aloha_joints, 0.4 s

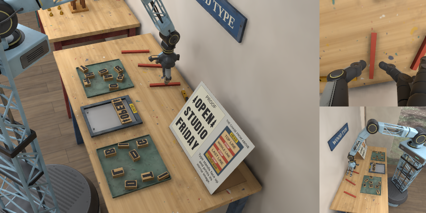R joints 31 76 1 76 0 28 -68, 714 -376 922, 1 1 -100, 79 62 1, 35, tips 0 -30 176, 30 125 157, 0 28 178, -30 121 160. Torso joints 862. Base. Camera -603 -1003 2139, 64 31 -71, 49 -87 5
[0.538, 1.321, 0.018, 1.321, -0.007, 0.495, -1.190, 0.23, 0.000, -0.030, 0.176, 0.030, 0.125, 0.157, 0.000, 0.028, 0.178, -0.030, 0.121, 0.160, 0.862, 0.000, 0.000, 0.000]

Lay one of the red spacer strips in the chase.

[0.538, 1.334, 0.019, 1.308, -0.008, 0.495, -1.190, 0.17, 0.000, -0.025, 0.176, 0.030, 0.125, 0.156, 0.000, 0.023, 0.178, -0.030, 0.124, 0.157, 0.862, 0.000, 0.000, 0.000]
